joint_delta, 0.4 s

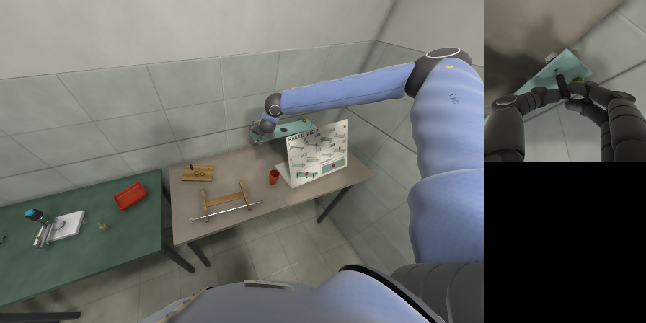R joints 99 41 -116 111 -56 -45 98, 892 -232 199, 71 -10 -70, 45 83 33, 5, tips 0 -17 159, 15 12 160, -15 9 159. Torso joints 794. Base. Camera 137 -17 789, 67 -9 -74, -14 -99 0

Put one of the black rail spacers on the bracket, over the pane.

R492501492496523495483496t500502499i500496498m500501500 T501 B500500500
